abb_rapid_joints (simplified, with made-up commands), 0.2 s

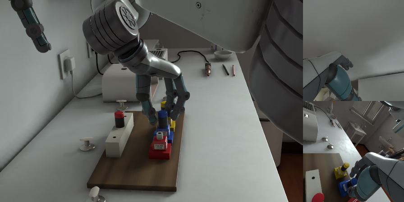R joints 127 45 -109 115 116 -99 -132, 516 -197 85, -4 1 -100, -94 -34 3, 29, tips 21 33 153, 34 83 155, 9 83 154. L joints 116 24 -66 97 51 -97 62, 819 -22 309, 0 0 -100, -100 0 0, 119, tips 22 14 152, 30 -130 154, 6 -130 154. Torso joints 355. Camera 702 543 408, -20 -91 -35, -97 23 -4
T_ROB_R: MoveAbsJ [127.3,45.2,-109.3,115.2,116.2,-99.3,-132.4], v10, fine, tool0;
T_ROB_R: g_MoveTo 29.2;
T_ROB_R: Set_thumb [21.0,33.4,152.8];
T_ROB_R: Set_index [34.2,82.6,154.5];
T_ROB_R: Set_middle [8.9,83.3,154.0];
T_ROB_L: MoveAbsJ [115.7,23.8,-65.8,96.9,51.0,-96.7,62.0], v10, fine, tool0;
T_ROB_L: g_MoveTo 119.0;
T_ROB_L: Set_thumb [21.6,13.5,151.9];
T_ROB_L: Set_index [29.9,-129.6,153.6];
T_ROB_L: Set_middle [5.8,-130.2,154.5];
Set_torso [354.7];

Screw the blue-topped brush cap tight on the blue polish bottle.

T_ROB_R: MoveAbsJ [129.6,41.3,-110.9,120.2,106.6,-106.3,-148.2], v100, fine, tool0;
T_ROB_R: g_MoveTo 29.5;
T_ROB_R: Set_thumb [21.2,33.1,152.9];
T_ROB_R: Set_index [34.2,82.5,154.5];
T_ROB_L: MoveAbsJ [116.4,23.8,-65.4,97.0,51.3,-97.2,61.9], v20, fine, tool0;
Set_torso [348.5];
